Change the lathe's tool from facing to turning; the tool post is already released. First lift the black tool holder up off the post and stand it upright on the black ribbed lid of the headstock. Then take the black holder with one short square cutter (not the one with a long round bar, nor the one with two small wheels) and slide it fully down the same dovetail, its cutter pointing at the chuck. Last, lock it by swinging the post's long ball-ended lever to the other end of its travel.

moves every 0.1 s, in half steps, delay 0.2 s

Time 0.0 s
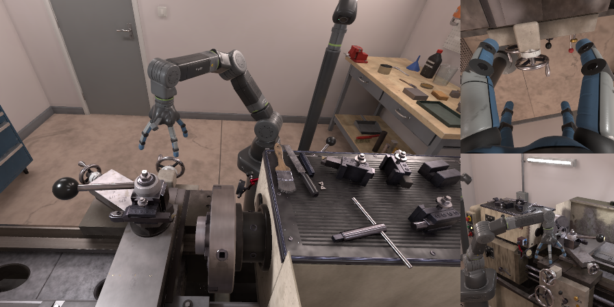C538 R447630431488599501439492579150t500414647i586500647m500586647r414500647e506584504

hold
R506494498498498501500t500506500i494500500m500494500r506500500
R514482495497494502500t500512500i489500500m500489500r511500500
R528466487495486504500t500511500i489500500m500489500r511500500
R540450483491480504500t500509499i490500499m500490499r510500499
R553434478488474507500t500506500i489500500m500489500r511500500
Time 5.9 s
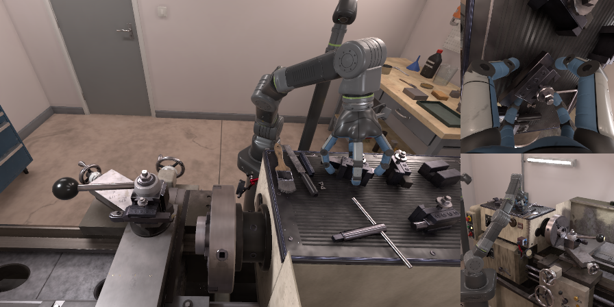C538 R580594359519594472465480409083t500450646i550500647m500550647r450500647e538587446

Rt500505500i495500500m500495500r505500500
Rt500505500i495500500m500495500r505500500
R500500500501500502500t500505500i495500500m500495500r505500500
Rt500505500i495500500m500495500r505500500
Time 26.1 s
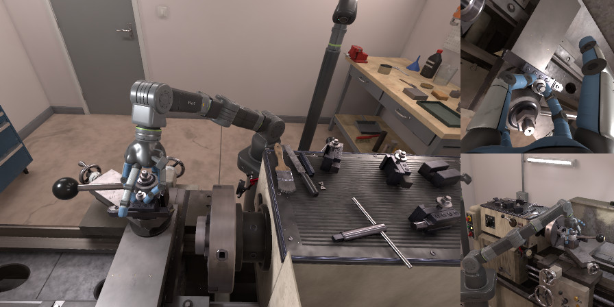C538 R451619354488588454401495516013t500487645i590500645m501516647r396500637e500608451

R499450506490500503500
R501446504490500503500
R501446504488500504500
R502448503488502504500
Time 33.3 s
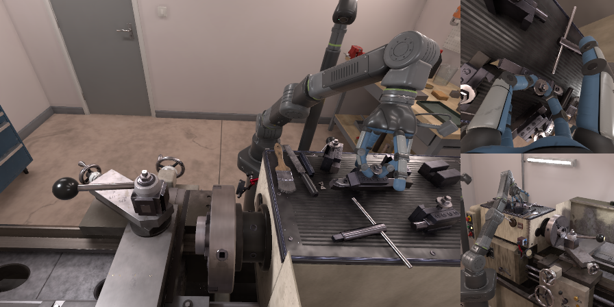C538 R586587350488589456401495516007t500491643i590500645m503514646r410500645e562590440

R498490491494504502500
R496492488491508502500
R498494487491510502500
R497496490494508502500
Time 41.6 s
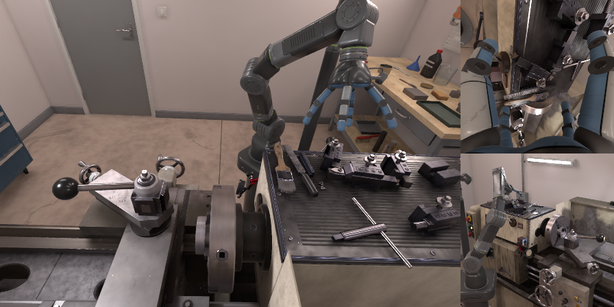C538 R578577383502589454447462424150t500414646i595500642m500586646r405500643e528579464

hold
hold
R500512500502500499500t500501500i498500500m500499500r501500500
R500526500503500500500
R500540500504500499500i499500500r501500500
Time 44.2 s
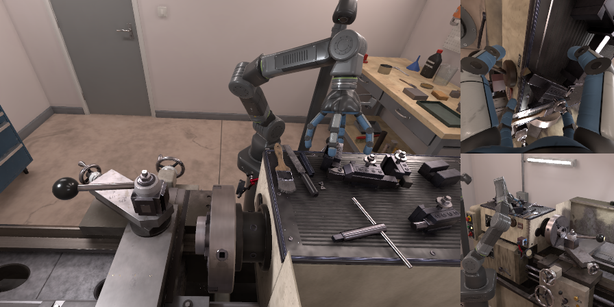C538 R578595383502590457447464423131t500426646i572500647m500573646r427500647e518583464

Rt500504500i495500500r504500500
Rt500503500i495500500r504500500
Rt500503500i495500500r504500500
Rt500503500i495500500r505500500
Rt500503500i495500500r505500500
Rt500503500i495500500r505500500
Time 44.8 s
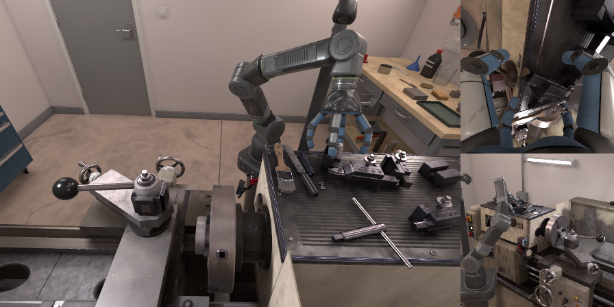C538 R578595383502590457447464423126t500433646i562500646m500574646r435500647e518583464

Rt500503500i495500500r505500500
Rt500503500i495500500r505500500
Rt500503500i495500500r505500500
Rt500503500i495500500r505500500
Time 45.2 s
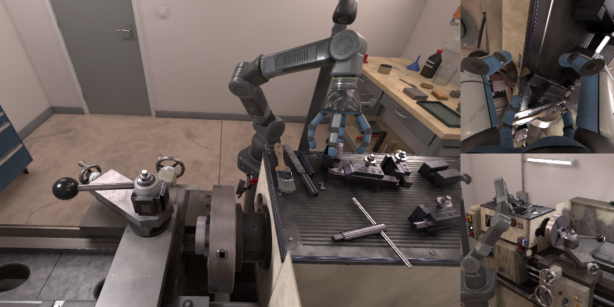C538 R578595383502590457447464423122t500436646i556500646m500574646r441500647e518583464

Rt500503500i495500500r505500500
Rt500503500i495500500r505500500
Rt500503500i495500500r505500500
Rt500503500i495500500r505500500
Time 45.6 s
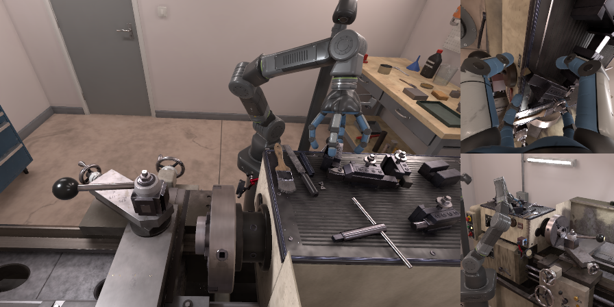C538 R578595383502590457447464423118t500440646i551500646m500574646r446500647e518583464

Rt500503500i495500500r505500500
Rt500504500i495500500r505500500
Rt500505500i495500500r505500500
Rt500505500i495500500r505500500
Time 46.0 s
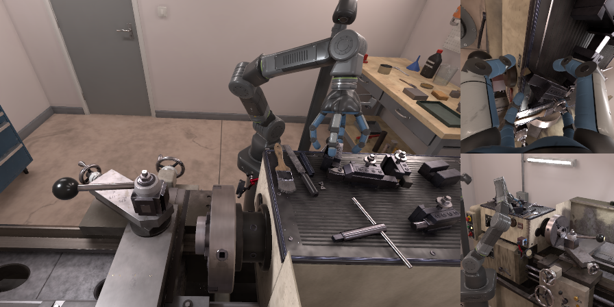C538 R578595383502590457447464423114t500444646i545500647m500574646r452500647e518583464

Rt500505500i495500500r505500500
Rt500505500i495500500r505500500
Rt500505500i495500500r505500500
Rt500505500i495500500r505500500
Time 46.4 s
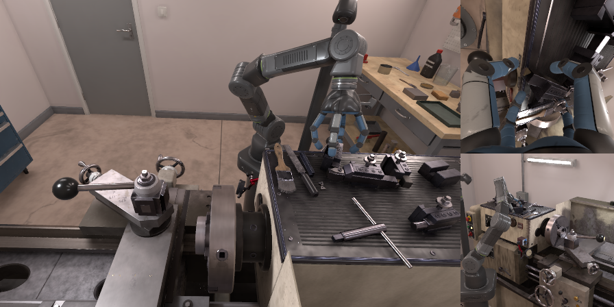C538 R578595383502590457447464423108t500450646i539500647m500574646r458500647e518583464

Rt500505500i495500500r505500500
Rt500505500i495500500r505500500
Rt500505500i495500500r505500500
Rt500505500i495500500r505500500
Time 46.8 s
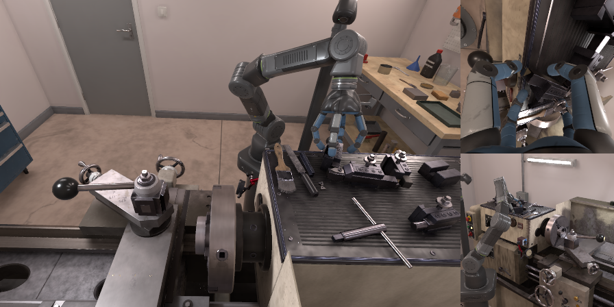C538 R578595383502590457447464423102t500456646i533500647m500574646r464500647e518583464

Rt500499500i495500500r505500500
Rt500499500i495500500r505500500
Ri495500500r505500500
Ri495500500r505500500
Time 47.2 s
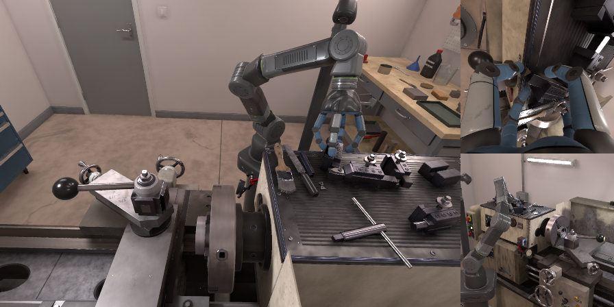C538 R578595383502590457447464423100t500458647i527500647m500574646r469500647e518583464

Ri495500500r505500500
Ri495500500r506500500
Ri497500500r506500500
Ri500500499r506500499
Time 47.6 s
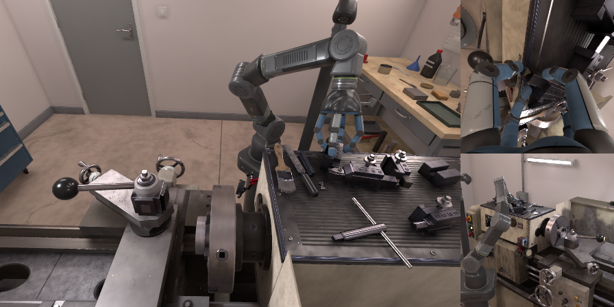C538 R578595383502590457447464423100t500458647i522500647m500574646r475500647e518583464

Ri500500499r506500500
Rr505500500
Rr505500500
Rr506500500
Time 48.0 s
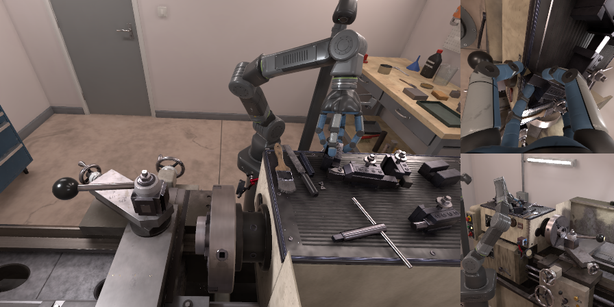C538 R578595383502590457447464423100t500458647i523500647m500574646r482500647e518583464

Rr506500500
Rr506500500
Rr506500499
Rt500503499i496500498m500495501r505500497
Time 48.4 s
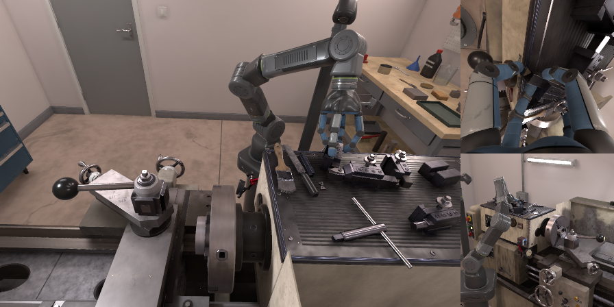C538 R578595383502590457447464423100t500458647i523500647m500574646r488500647e518583464

Rt500504499i494500498m500493501r505500496
hold
Rm500495501
Rt500505499i492500497m500492501r508500496
Rt500513497i482500492m500479502r518500490
Rt500521493i472500484m500465500r528500481
R501496502t500524491i468500480m500459498r531500477
R501490502
R501484504502500499500i469501480
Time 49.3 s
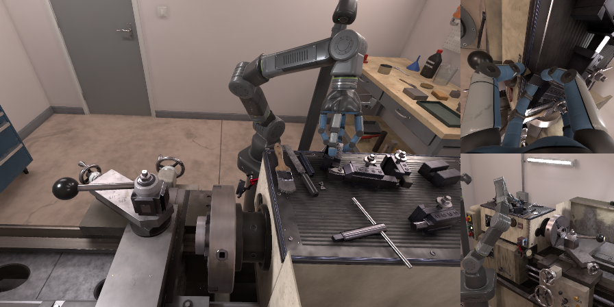C538 R578595383502590456447464423094t500461646i520500646m500571647r490500646e518583464

R501480504m500462498
R502476506m501463499
R502476506
R502476506
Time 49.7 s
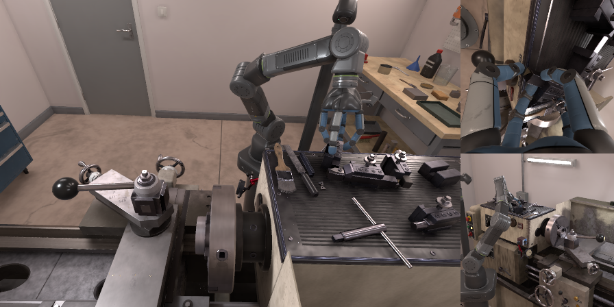C538 R578593384503591458447466422093t500461646i520499646m499569647r490500646e519583464

R502482503497500502500
hold
Rr530499478
R498494501496500501500
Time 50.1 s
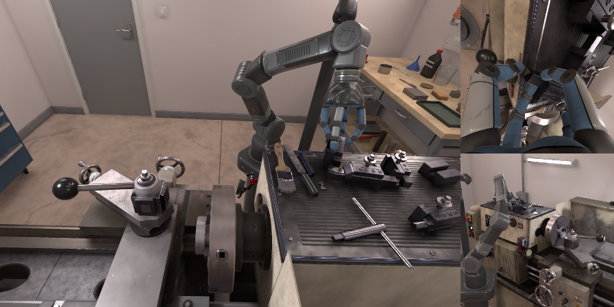C538 R579590384503591458447466422093t500461646i520499646m499569647r490500646e521582464

hold
hold
R502480503494500502500
R502462506491500504500
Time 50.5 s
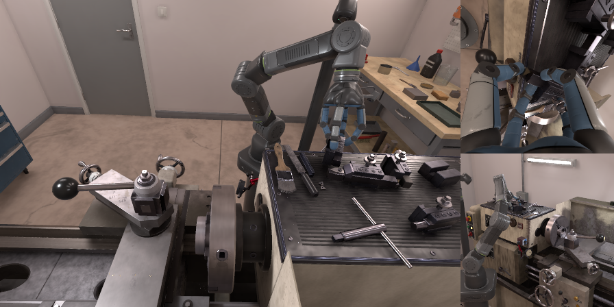C538 R578590384503590457447465423093t500460646i520499646m499569647r490499646e520582464

R499444508488502504500m503464499
R493436508485504503500
R478438507484510502500
R461444504480518500500
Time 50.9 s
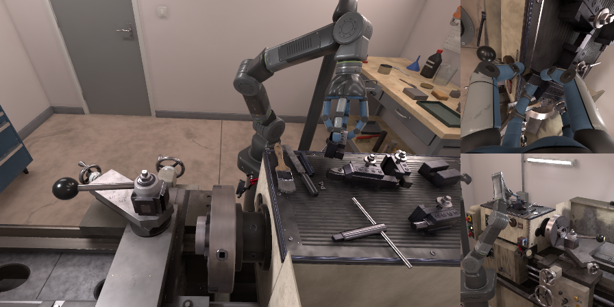C538 R578584385501589454447461425093t500460646i520499646m499569647r490499646e522581465

R436454500479526498500r529500479
R419462495479530498500
R400474489484534499500
R389486484487534499500
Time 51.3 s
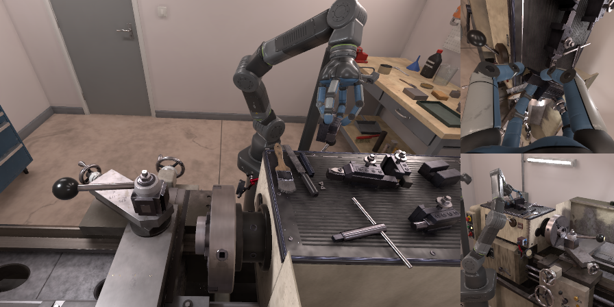C538 R570575385496583445438454436093t500460646i520498646m499569647r490499646e522579470

R384494481490534500500
R383498479490534500500
R383498479491534502500e481504521
R383500476491534502500e486502518
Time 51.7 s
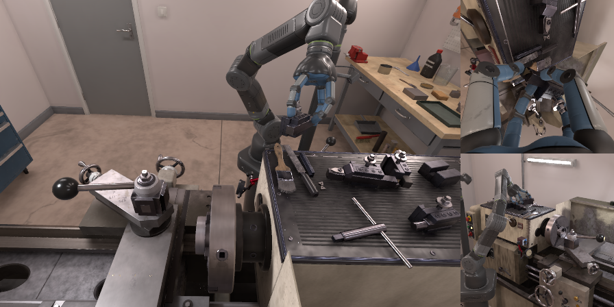C538 R549573382485579441425452454093t500460646i520498646m499569647r490499646e516580475

R385506472494534502500e490502510
R388510468494532502500i470502481m503465499r529499480e493504500
R391516466496532501500e494506492
R394518464496532501500e497506485
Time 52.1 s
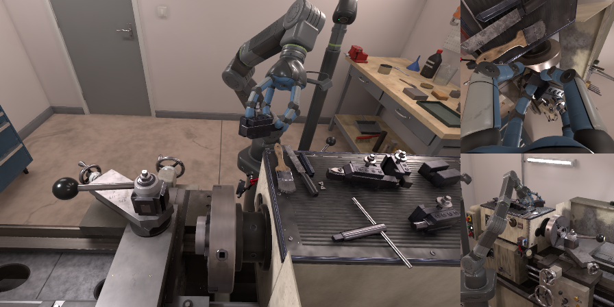C538 R527574377473578443417451473093t500460646i520498646m499569647r490499646e513582477

R399524460497530500500e499508476
R402526458497530500500
R404530454497530500500m504466499
R406530453499530498500
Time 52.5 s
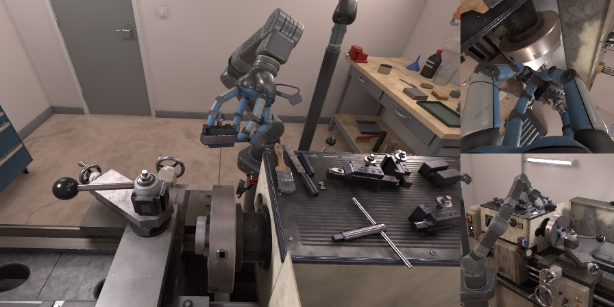C538 R507579370463578449413453490093t500460646i520498646m498569647r490499646e511583474

R406534453499528498500
R408536456500526500500
R414540461500522500500
R422540465503518500500
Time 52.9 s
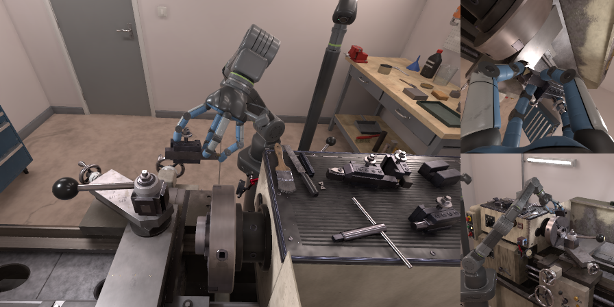C538 R489586361457579457411455507093t500460646i520498646m499569647r490499646e511587465

R430542469503514500500
R434546471503512500500
R439548475504510502500
R445550479506508501500m505466498r528498480
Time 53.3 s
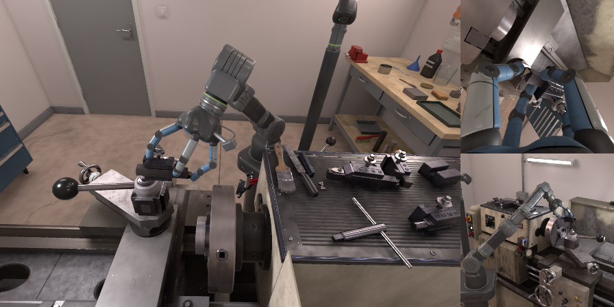C538 R474595354454581463411457516093t500460646i520498646m499569647r490499646e512593455

R461546484508504501500
R474542492511504502500
R488540497515502504500
R494540499517500503500
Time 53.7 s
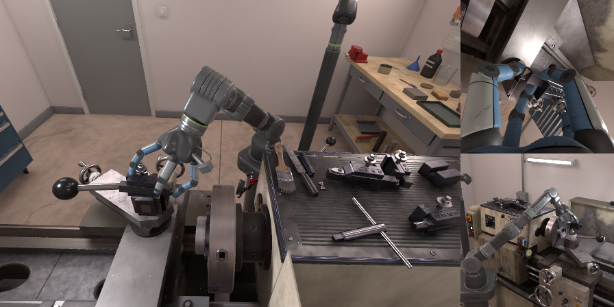C538 R464605351454583469411458519093t500460646i520498646m499568647r490499646e512599448

R498534501517500503500
R500526503515500504500
R501512502
R501502502
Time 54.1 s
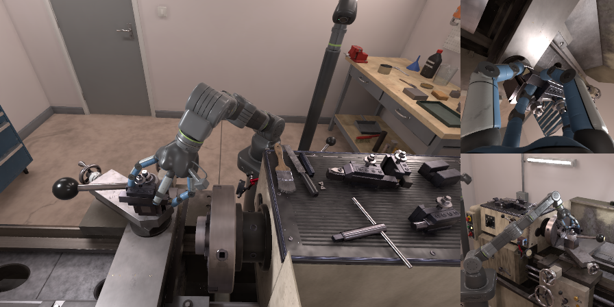C538 R463613351454586478411456515093t500460646i520498646m500568647r490498646e513603443

hold
R501494502502500503500m503467498r527498481
hold
hold
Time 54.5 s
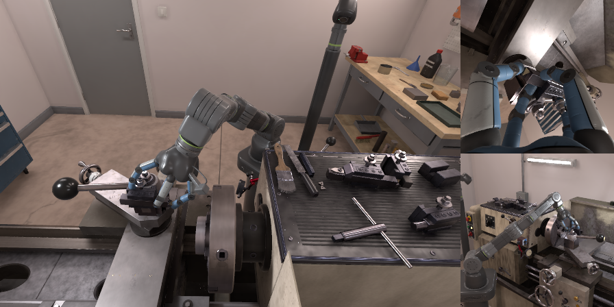C538 R463615351453586480412455513093t500460646i520498646m500568647r490498646e514604442

R502494499
hold
hold
R502498499
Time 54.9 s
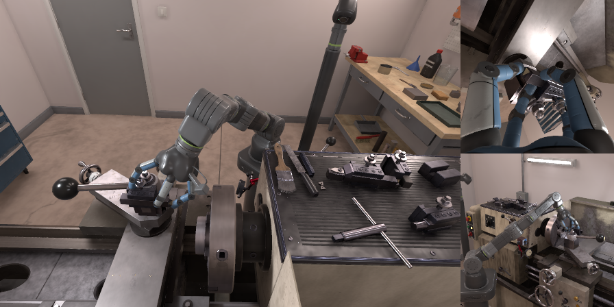C538 R463615351453586481412455513093t500460646i520498646m500568647r490498646e515604441

R502502496500502503500
R503506498
R503506498
R501502502
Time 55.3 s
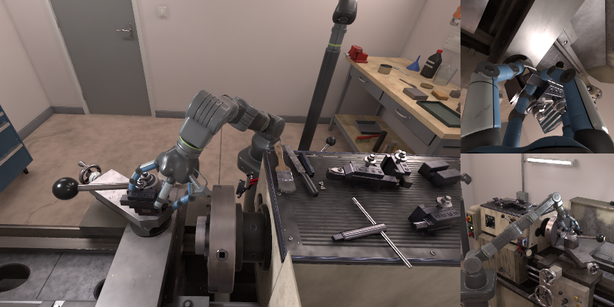C538 R463616351453586481412455513093t500460646i520498646m500568647r490498646e515604440

R502500499
R500498503
R498496504t499524491m503468498r527498482
R496496505
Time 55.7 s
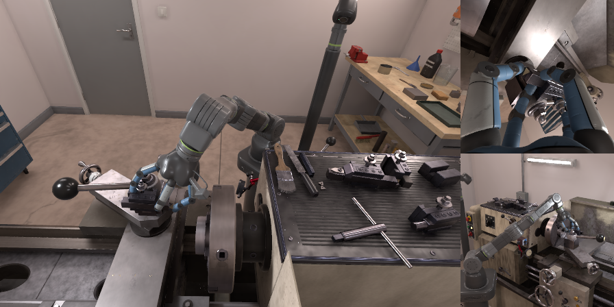C538 R463618350453586481412455514093t500460646i520498646m500568647r490498646e513604441

R495494504
R495494504
R495496504
R497496502
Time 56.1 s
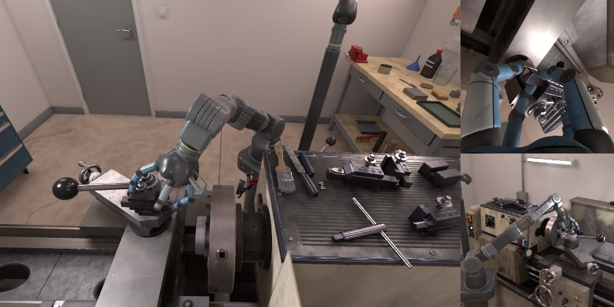C538 R463618351453586482412455514093t500459646i520498646m499568647r490498647e513604442

R497498502501500502500
R496498501500500500500
R496500501t499525492i471502482m504470499
R497498502501500502500
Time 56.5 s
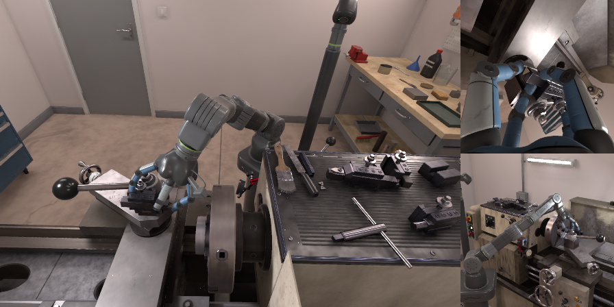C538 R462618351454587482411456513093t500459646i520497646m499567647r490498646e512604442

hold
hold
Rt499525492r526498483
hold
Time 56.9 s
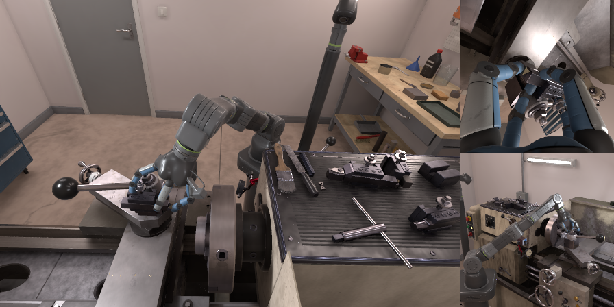C538 R462619351455587482411457513093t500459646i520497646m499567647r490497647e513605441

R497496502500500503500
R497500500500502500500
R497506500500502497500
R497510500500502497500
R499514498500502497500t499526491
R499516498500502497500
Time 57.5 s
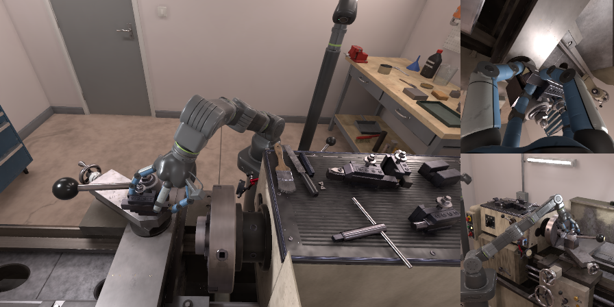C538 R462620351457589482410459514093t500459646i520497646m500567647r490497647e514606440

R499514498
hold
hold
Rt499524492m502470499r526496482
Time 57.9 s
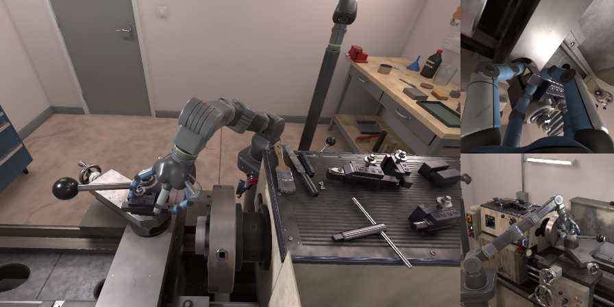C538 R462622351458589483409461515093t500460646i520498646m501568646r491499647e513606440

hold
hold
R500502500498500501500
R500510500501500502500
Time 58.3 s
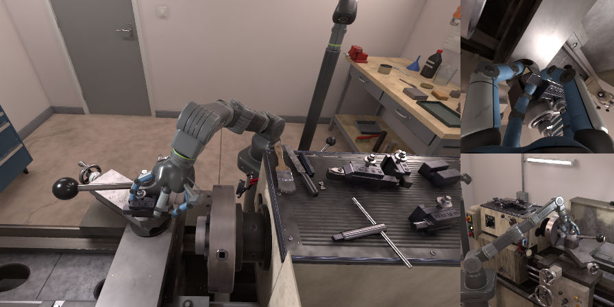C538 R462624351460590483409462515093t500459646i520497646m500568646r491498647e512607440

R499518498
R499518498501500502500
R499514498t499525491i471503482m502471499
R500512500501498502500
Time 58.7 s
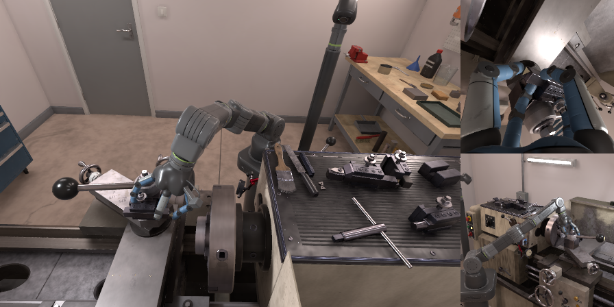C538 R462627351460590484409462515093t500459646i520497646m500568646r491498647e511608441

R500512500
R499512498501500502500
hold
hold
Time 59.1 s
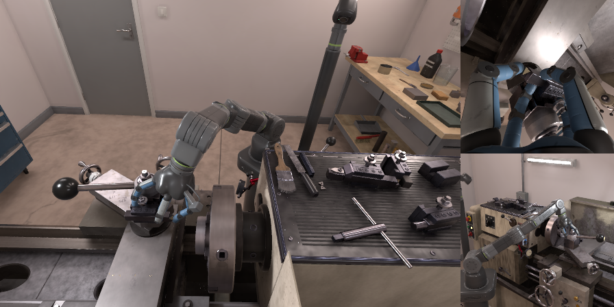C538 R462630351461591484408463514093t500459646i520497646m500568646r490498647e508608442

R498498501
hold
hold
R497502500499500498500t499519494i478502488m502478500r520498488
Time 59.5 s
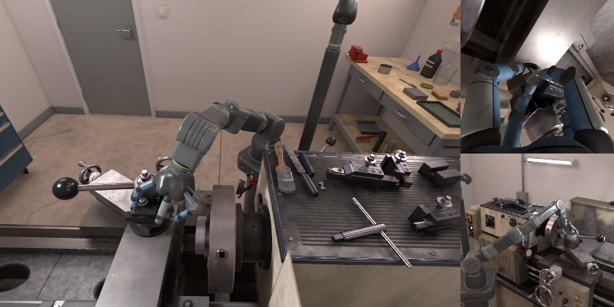C538 R462631351461591485408463515093t500459646i520497646m500568646r490498647e508609442

Rt500507499i492501497m501493501r507499497
R499502498t500499500i501500500m500501500r499500500
Rt500499500i501500500
Rt500499499i501500499m500502500r499500499
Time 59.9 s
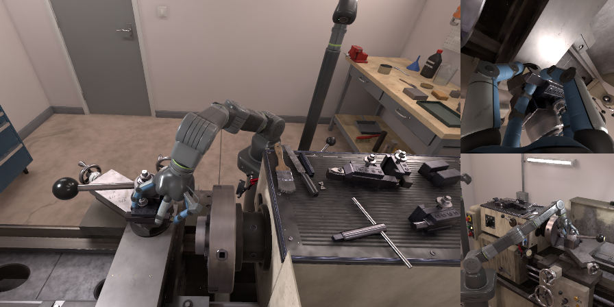C538 R462631351461591484408463515094t500458647i521497647m500568646r489498647e508609443

Rt500499499i502501499m500503500r499500499
Rt500496500i506501500m499505500r495500499
Ri511502500m499505500r488501499
Ri515502500m499504500r481502499
Rt500501500i516502500m499503500r475503499
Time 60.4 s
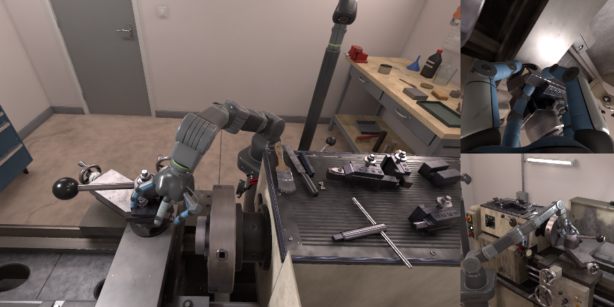C538 R462631351461591484408463515102t500454646i525498646m501572647r486497646e508609443

R500500503t500503500r472504498
R500500503t500504500r470505498
R500498503m499500500r474506499
Rm500499500r475506501
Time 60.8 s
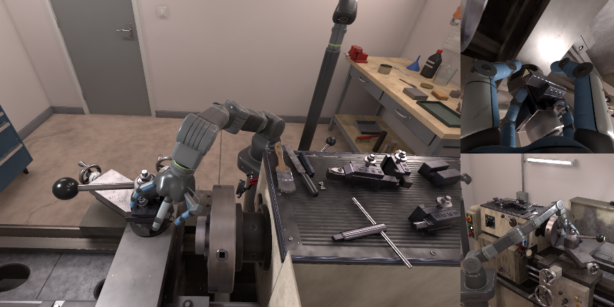C538 R463631350461591484408463515105t500455646i542500646m500575647r465497643e508609442

Rm500498500r483507501
Rm500498500r493507501
Rm499498500r499507502
Rr503507502
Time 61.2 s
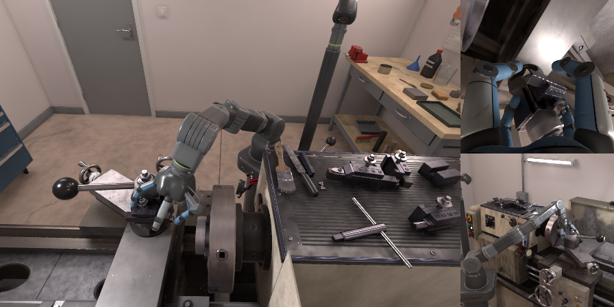C538 R463631350461591484408464515102t500457646i543500646m500575647r442498644e508609443

Rm499498500r506508503
R497502502501498502500m499497500r508508502
Rr511508502
Rr512509501
Rr513510500
Rm497496501r515510500
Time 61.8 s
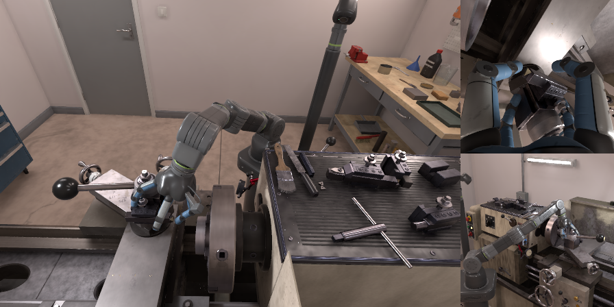C538 R463631351462591485408464515102t500457646i543500646m501575646r445498647e508609442

Rr515511499
Rm496495501r515511498
R494500499r514512497
Rr514512497
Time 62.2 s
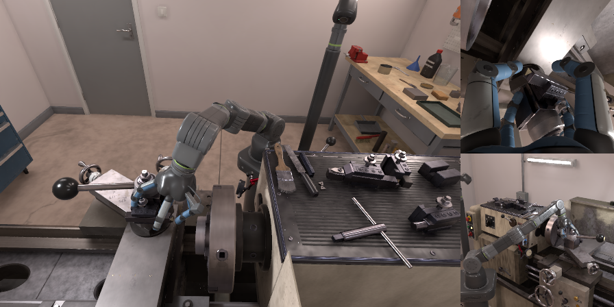C538 R463631351462591485408464515103t500457646i543500646m502575646r452497648e508609442

Rm496494501r512513497
hold
Rm495493501r511514497
Rm495493502r510515497
hold
Rm495492502r510516497
hold
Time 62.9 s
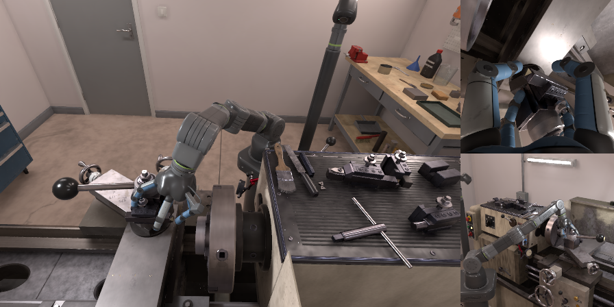C538 R463631351462591485408464514103t500457646i543500646m501576646r458497646e508609442

hold
Rm495491501r509517497
Rm495490501
Rm495490502r508518497
hold
Rm495490502r508519497
hold
Rm495489502r508520497
hold
Rm494488502r507521497
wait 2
Rm495487502r507522497
hold
Rr507523497
Rm494486502
hold
Rr507524496
Rm494485502
Rr506524496
Rr506525496
Rm494484502
hold
Rr506526496
Rm495483502
hold
Rm495483503r506527496
hold
Rm494482503
hold
Rr505528495
hold
Rt500493500i507500500m495487504r498529496
Rt500488500i512500500m495495505r491529496
Rt500484500i517500500m495496505r482529496
Rt500483500i518500500m495496504r474528495
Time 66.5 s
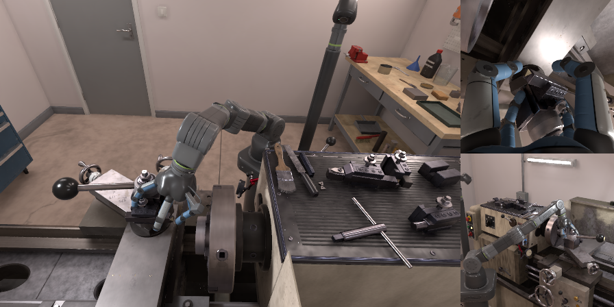C538 R463631351462591484408464515105t500455646i544500646m500576646r457499646e508609442

Rt500483500i518500500m496494504r466526494
Rt500484500i518500500m497494503r459524492
Rt500489501i515500500m497494503r461522490
Rt500491500m497494502r471520488
